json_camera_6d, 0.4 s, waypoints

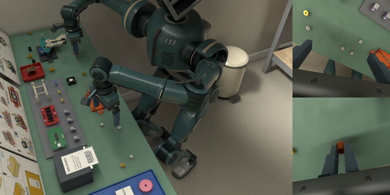R -352 -236 1556, -2 70 71, -39 -66 64, 13. L -144 57 1120, -2 69 72, -66 -55 51, 110. Base. Camera 1839, 2 -69 -72
{"right": {"position": [-0.352, -0.236, 1.556], "rotation": [-0.922, 0.263, -0.284, -0.387, -0.663, 0.641], "gripper": 0.013}, "left": {"position": [-0.144, 0.057, 1.120], "rotation": [-0.748, 0.468, -0.470, -0.663, -0.547, 0.511], "gripper": 0.110}, "base": [0.000, 0.000, 0.000]}

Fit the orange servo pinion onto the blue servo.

{"right": {"position": [-0.474, -0.286, 1.538], "rotation": [-0.914, 0.281, -0.294, -0.406, -0.661, 0.631], "gripper": 0.008}, "left": {"position": [-0.144, 0.057, 1.120], "rotation": [-0.748, 0.468, -0.470, -0.663, -0.547, 0.511], "gripper": 0.110}, "base": [0.000, 0.000, 0.000]}
